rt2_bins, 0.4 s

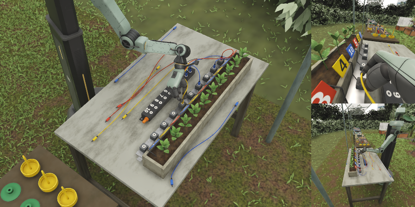R 244 -654 879, 8 -49 -87, -99 -16 0, 1, tips 20 42 148, 21 71 150, 8 52 86, -13 49 75. Base. Camera -546 -1541 2270, 36 52 -77, 83 -56 0

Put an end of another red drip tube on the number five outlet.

0 128 130 129 128 128 128 241 128 128 128 128 128 128 128 128 129 128 128 131 128 128 128
